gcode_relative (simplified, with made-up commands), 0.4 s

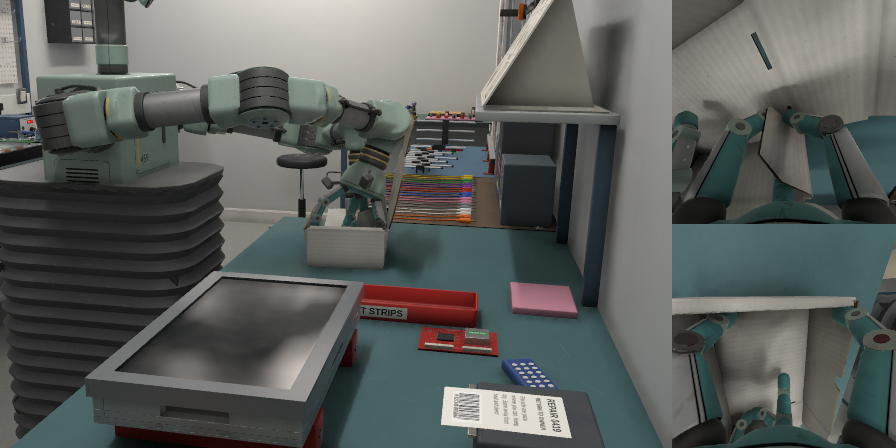R 520 -57 50, -32 -25 -91, -90 39 21, 116, tips 0 -65 147, 59 31 146, -57 33 147. L 546 96 16, 9 -9 -99, -23 97 -11, 0, tips 0 6 144, 4 -8 145, -7 -6 146. Base. Camera 755 -1368 404, -18 95 -24, 98 19 1

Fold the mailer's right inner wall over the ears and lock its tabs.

T1 G91 G1 X0.4 Y0.1 Z19.2 A1.2 B-0.3 C-0.6 S116.0
T1 M100 (index) -1.5 1.8 0.9
